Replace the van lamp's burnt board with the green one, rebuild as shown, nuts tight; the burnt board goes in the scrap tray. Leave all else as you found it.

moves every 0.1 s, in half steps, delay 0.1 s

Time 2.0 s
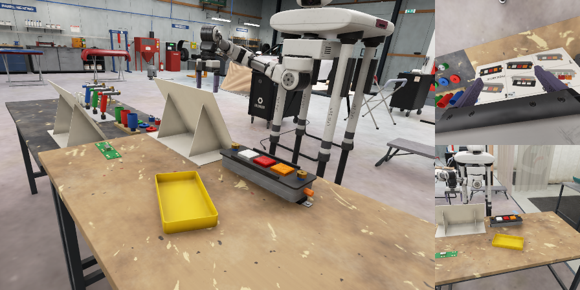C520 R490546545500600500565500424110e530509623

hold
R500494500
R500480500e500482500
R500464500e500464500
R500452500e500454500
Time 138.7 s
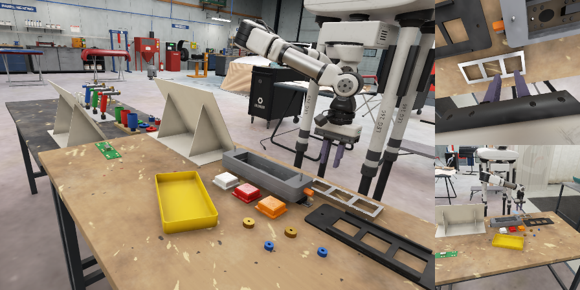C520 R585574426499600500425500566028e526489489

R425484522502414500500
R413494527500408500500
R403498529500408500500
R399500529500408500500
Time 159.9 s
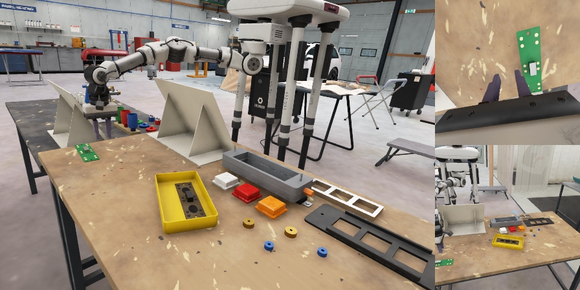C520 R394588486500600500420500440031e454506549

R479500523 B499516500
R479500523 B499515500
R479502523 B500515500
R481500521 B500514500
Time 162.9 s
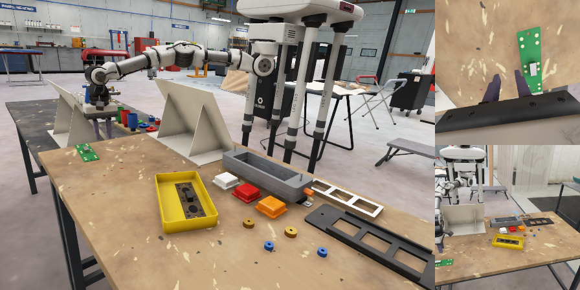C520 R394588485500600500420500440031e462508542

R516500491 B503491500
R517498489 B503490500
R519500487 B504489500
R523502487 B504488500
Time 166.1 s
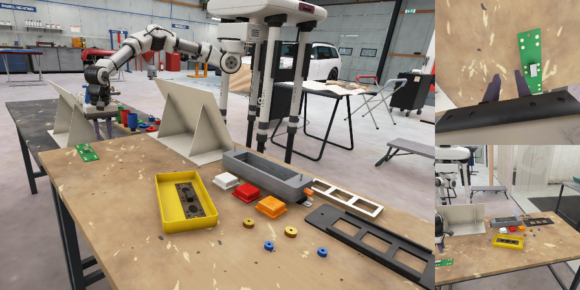C520 R395588485500600500420500440031e429494561

hold
R500500500
hold
hold
R484500495
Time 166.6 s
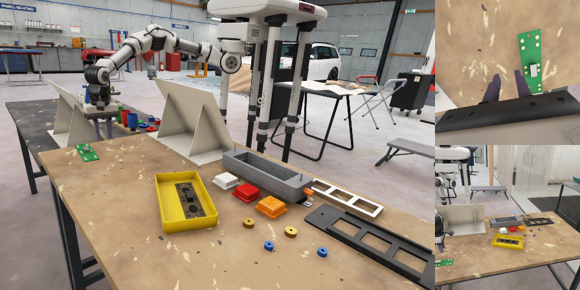C520 R395588485500600500420500440031e429494561

R463502488
R445502479
R434502473
R443502479
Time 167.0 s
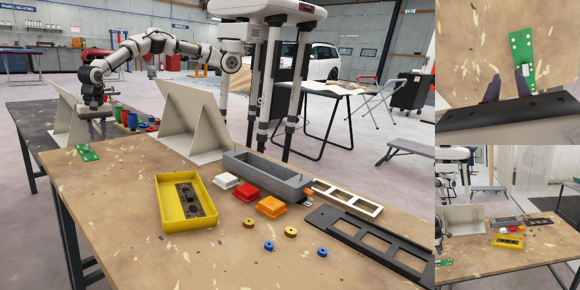C520 R386588482501600500420500440031e430502554

R461502486
R480500493
hold
hold
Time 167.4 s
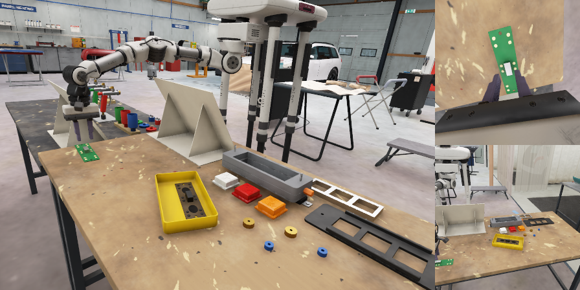C520 R379588479501600500420500440031e431506550

hold
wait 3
R498514498
R498528498
R500542498
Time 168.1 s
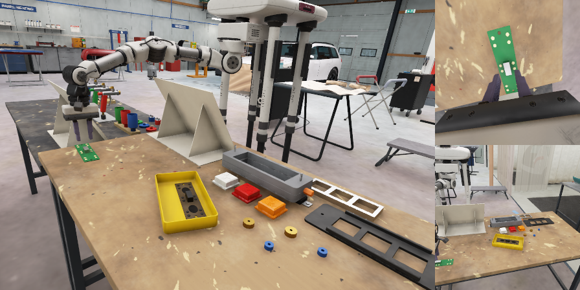C520 R379590479500600500420500440031e431508549

R500544500
R500538500
R498526500
hold
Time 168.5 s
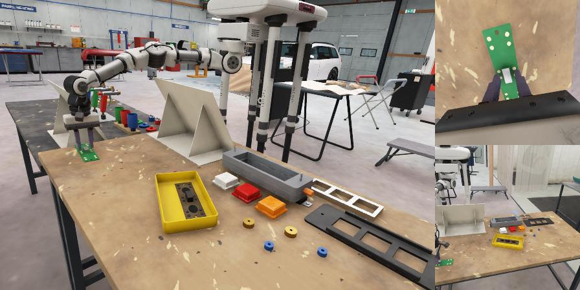C520 R379598479500600500420500440031e431513548

R500504500
hold
hold
R500500500500502500478
hold
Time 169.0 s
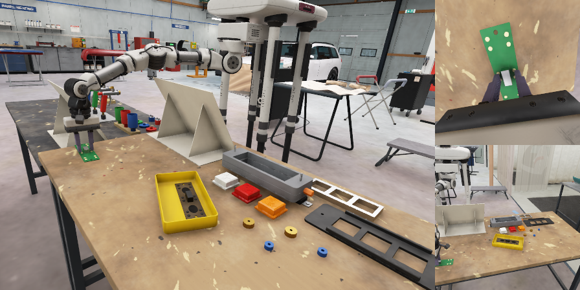C520 R379599479500600500420500440031e431513548

hold
hold
hold
hold
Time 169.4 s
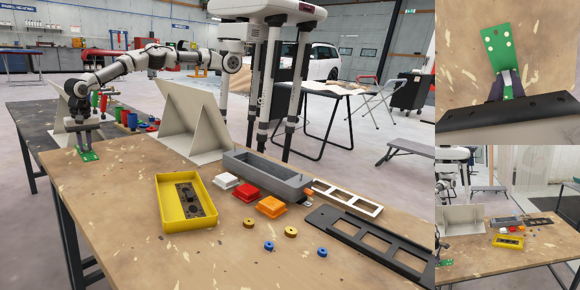C520 R379599479500600500420500440015e431513548

R500490500
R500472500500500500494
R500448502
R502428502
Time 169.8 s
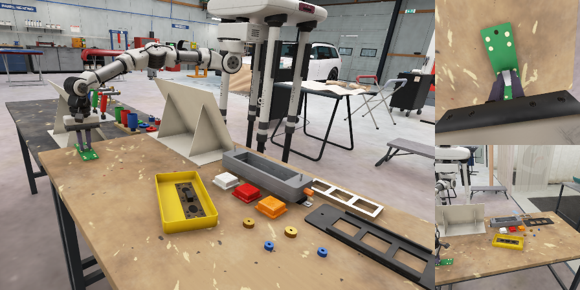C520 R379595479500600500420500440015e431510549

R511412509500498500500
R527408523
R544420542502496500500
R563440557502492500500e495428590
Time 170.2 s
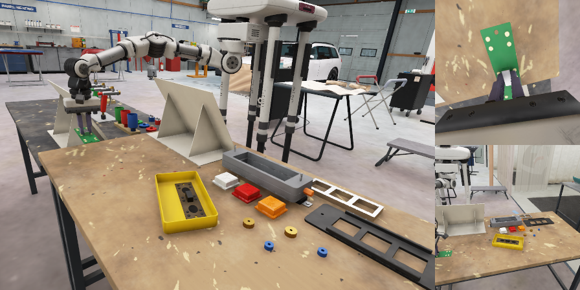C520 R382577482499600500420499440015e430494559

R574460566500490498500e495444602
R574472566500492498500e493472602
R563478557500494498500e495492586
R546484542500496498500e497500562
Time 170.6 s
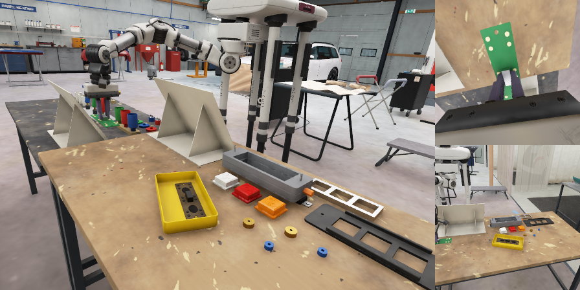C520 R397569496499600500424499435015e429486579

R527492525502496498500e498504536
R513498509
R504500502500500500500
hold
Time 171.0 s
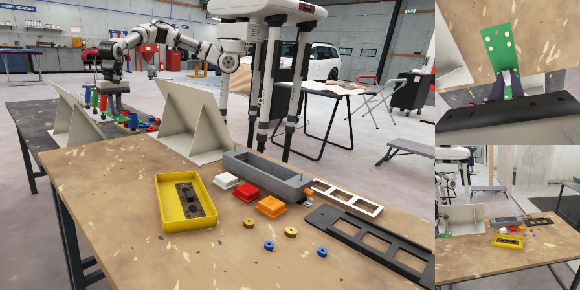C520 R402568500500600500426500433015e429487584

hold
B500501500
B500503500
B499507500
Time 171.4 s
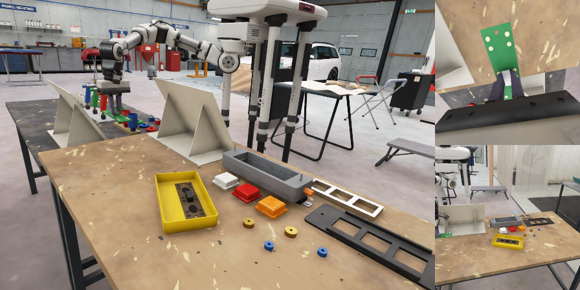C520 R402568500500600500425500433015e429487584

B498510500
B498514500
B498517500
B497521500
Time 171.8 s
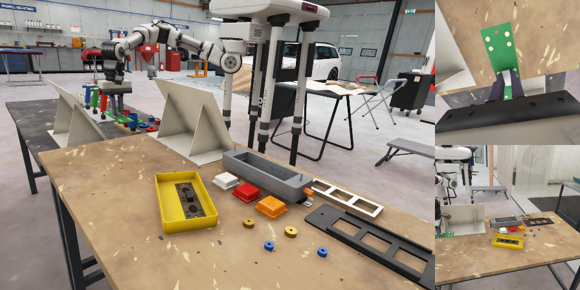C520 R406568497500600500425500433015e433487580

B497524500
B496527500
B496530500
B496532500
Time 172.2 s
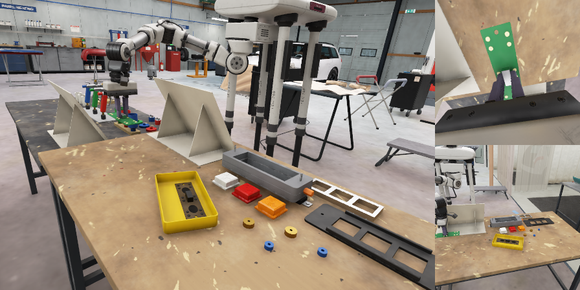C520 R414568490500600500425500433015e442487573

B495535500
B495537500
B495539500
B495541501
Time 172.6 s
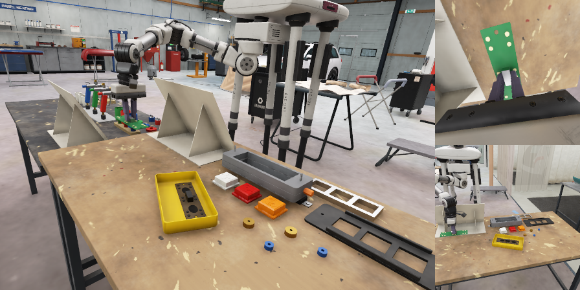C520 R425568480500600500425500433015e454487562

B494543501
B494544500
B494544500
B494545500
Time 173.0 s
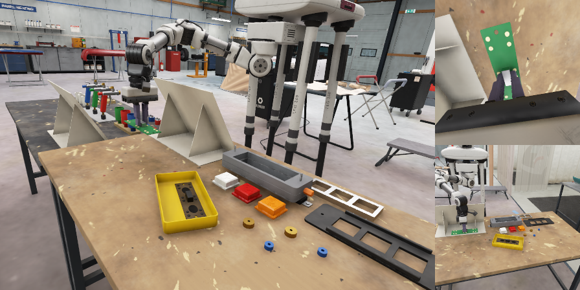C520 R439568467500600500425500433015e468487549

B493546500
B493546500
B494546500
B494546500
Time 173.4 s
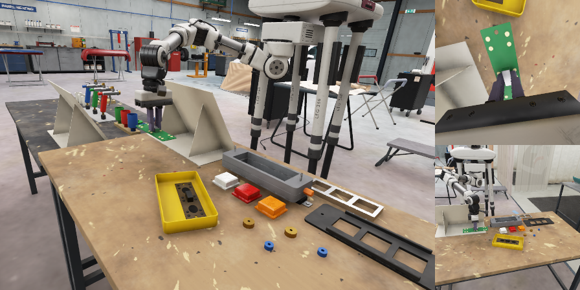C520 R454568454500600500425500433015e482487536

B494545500
R500500500 B494543501
B494542501
B494541500
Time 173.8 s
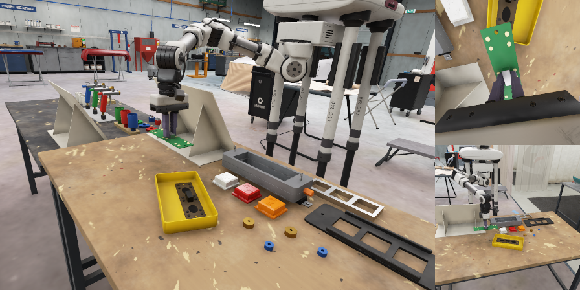C520 R469568441500600500426500433015e497487524

B495540500
B495537500
B496535500
B496532500
